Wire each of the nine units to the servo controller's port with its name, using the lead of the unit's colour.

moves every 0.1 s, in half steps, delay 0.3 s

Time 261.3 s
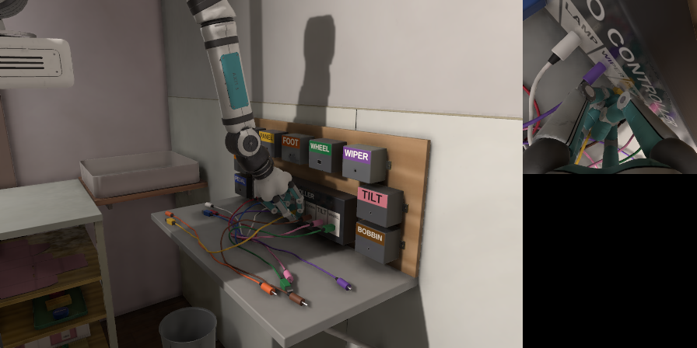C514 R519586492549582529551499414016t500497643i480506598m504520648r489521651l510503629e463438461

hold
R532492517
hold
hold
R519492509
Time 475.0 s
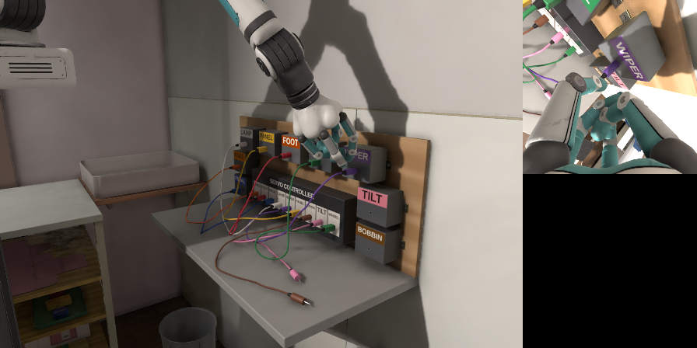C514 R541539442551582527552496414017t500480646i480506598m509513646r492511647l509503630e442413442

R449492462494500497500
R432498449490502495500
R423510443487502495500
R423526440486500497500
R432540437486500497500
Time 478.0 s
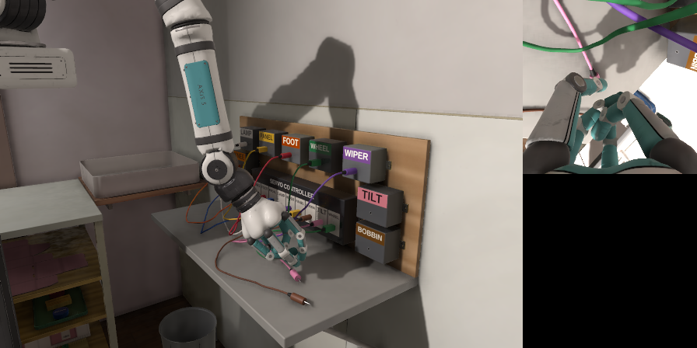C514 R517592433560580495547460421017t500480646i480506598m509513646r492511647l509503630e452443441

R500518503
R486510494
R477502486
R468496480
R463498477
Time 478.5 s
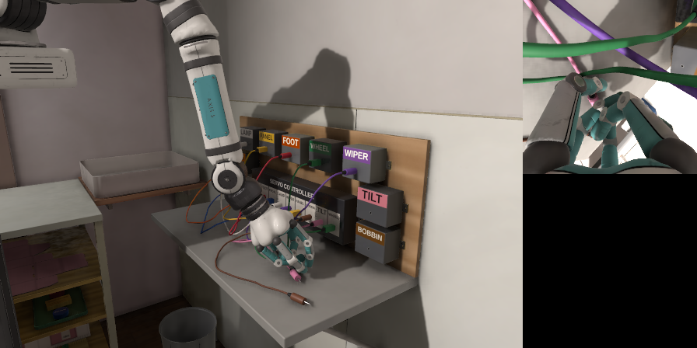C514 R520598436560580495547460421017t500480646i480506598m509513646r492511647l509503630e453450444

R463498477
R467500479r497500500
R472500485t500502498r496500500
R481500488t500503497r494500500
R489500494t500501499r493500501
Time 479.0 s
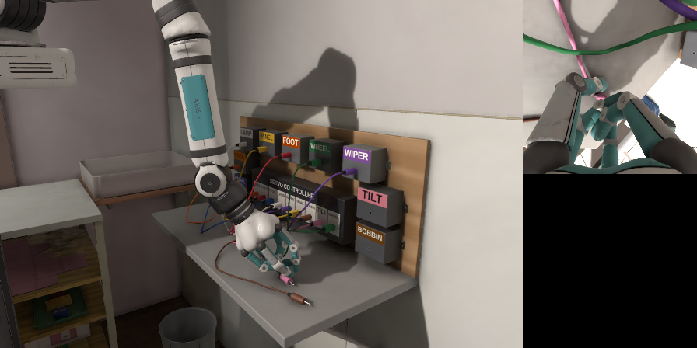C514 R511598431560580496547460421016t500480646i480506598m509513647r494511646l509503630e452448439

Rt500498501r492500502
Rt500498502r491501504
R497500500t500498502r492499503
R497500500500502500500t500500501r493498503
Rr493499503
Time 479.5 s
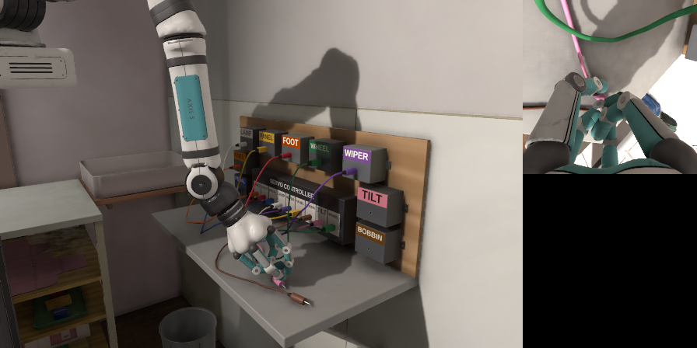C514 R509598429560580495547460421016t500481645i480506598m509513647r492511645l509503630e452448437

R496494498501502499500
R496482496503506500500t500499500r492500502
R496476493504514499500r494501500
R498478491509526498500r501502498
R496482490511534498500r505501498
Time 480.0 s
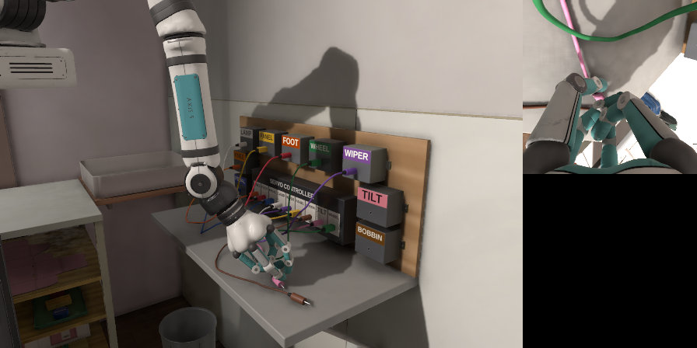C514 R509596429560580494545460420018t500481646i480506598m509513647r487510649l509503630e451446437

R496484490511534498500r506501499
R495488488511534498500
R495490486511534498500
R495492486511536498500
R494492484511536498500
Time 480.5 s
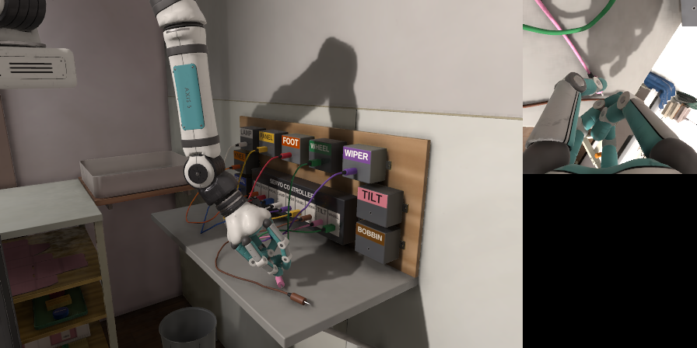C514 R508592426559579486523467408018t500480647i480506598m509513647r490512647l509503630e452443439

R494494484511534498500
R494496484511534498500
R495496486511534498500
R496496484511534498500
R495496483511536498500
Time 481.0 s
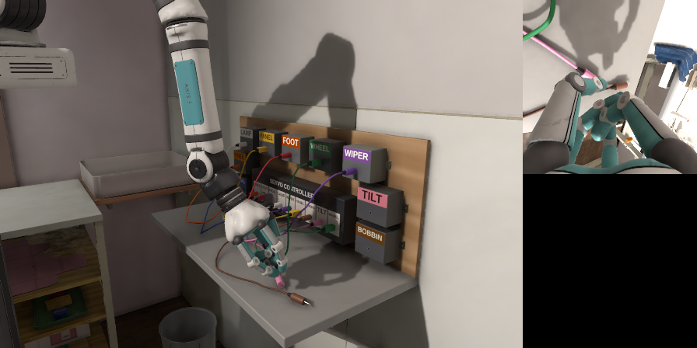C514 R507591421554580475487479403018t500480646i480506598m509513647r492512647l509503630e452441441

R494498484511536498500
R494498484511534498500
R494498484511532498500
R496498487509524498500
R497498494504512499500
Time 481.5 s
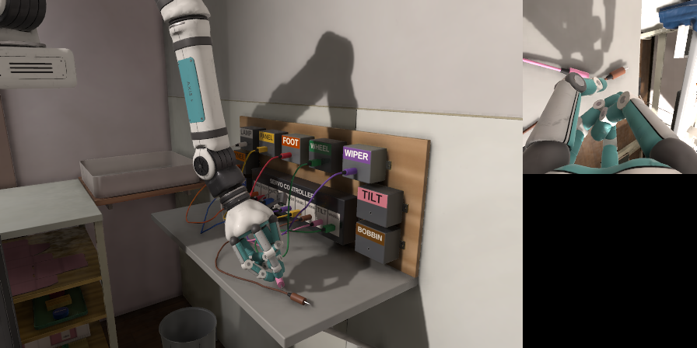C514 R506591416547582468456490411018t500480646i480506598m509513647r492512647l509503630e452440442

R497498500500504500500
hold
hold
hold
R509504495497496500500
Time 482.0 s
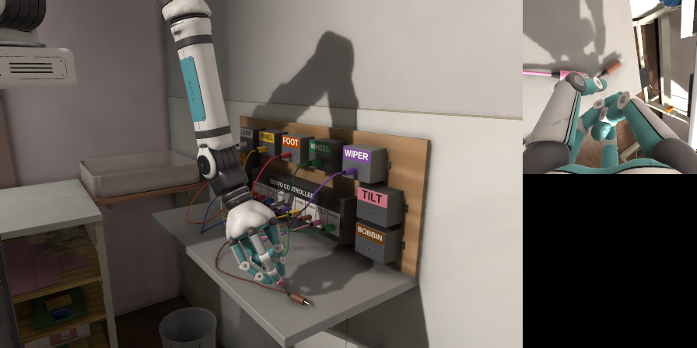C514 R505591415544583466446494416018t500480646i480506598m509513647r492512647l509503630e452440442

R522510488494492497500
R530518486493490495500
R533522486493488495500
R526526490494490497500
R516526494494494497500
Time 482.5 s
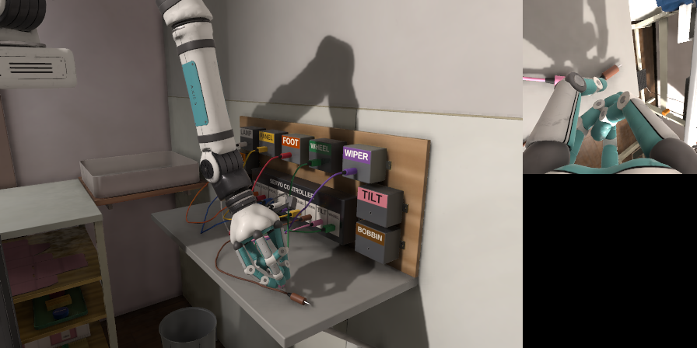C514 R510593413546581465450492414018t500480646i480506598m509513647r492512647l509503630e452444441

R507520496
R501514499
R500506500500498500500
hold
Rt500501500r498500500
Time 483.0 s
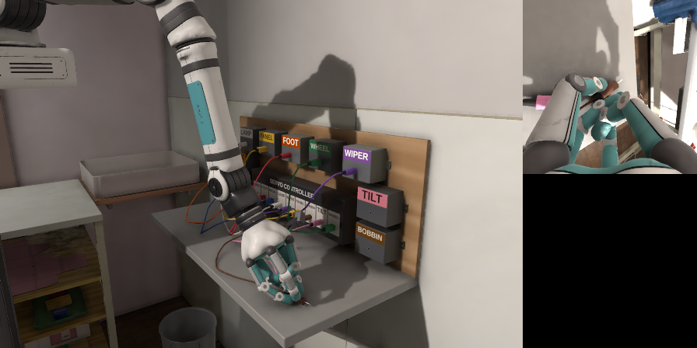C514 R515599411549579465454489412018t500480646i480506598m509513647r492512647l509503630e453452440

Rt500502499r497499501
Rt500503502r500495500
Rt500505501r503492495
Rt500505500
Rt500505500
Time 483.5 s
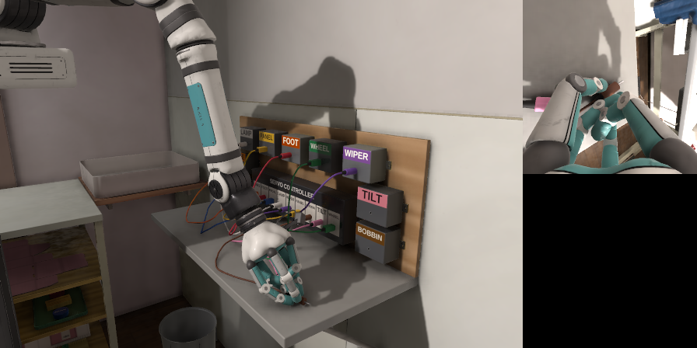C514 R515600411550579465455489411015t500482646i480506598m509513647r493511646l509503630e453453440

Rt500506500r502495497
hold
hold
Rr502493496
hold
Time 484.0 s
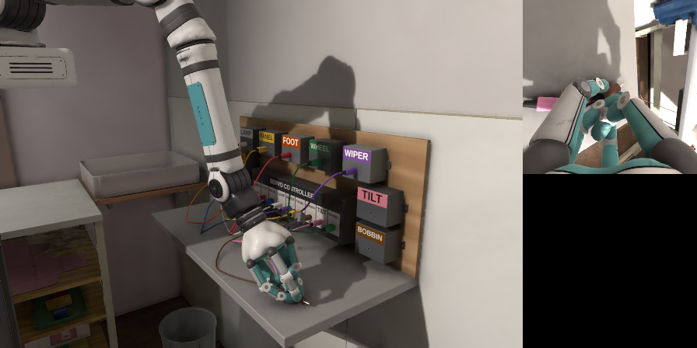C514 R515599411550579465455489411012t500485649i480506598m509513647r494509645l509503630e453453440

hold
R497500497
R497498497
R497494497t500505497r502494497
R496490498
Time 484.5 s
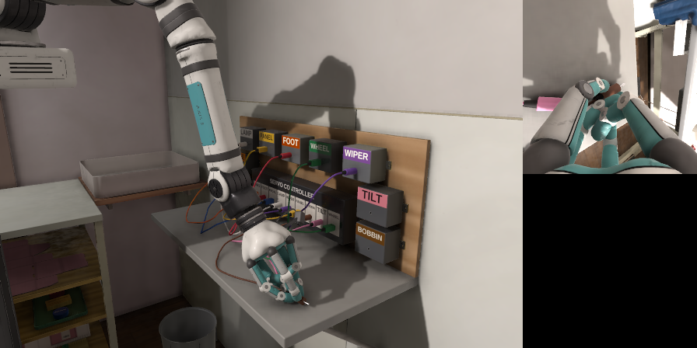C514 R515599411550579465455490411012t500484650i480506598m509513647r494509645l509503630e453453440

Rt500506498r502495497
hold
hold
R504478504500496500500
R511460509500490500500t500506498
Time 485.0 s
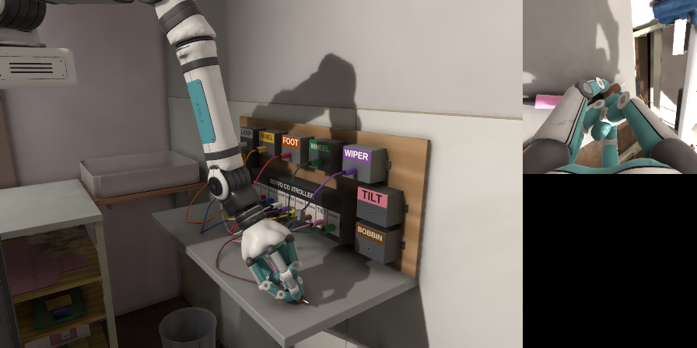C514 R515598411550580465455489411012t500485650i480506598m509513647r494510645l509503630e453451440

R514454509499478499500
R512458508497468500500
R514460509497464500500
R518460511500464500500
R519464512500462500500
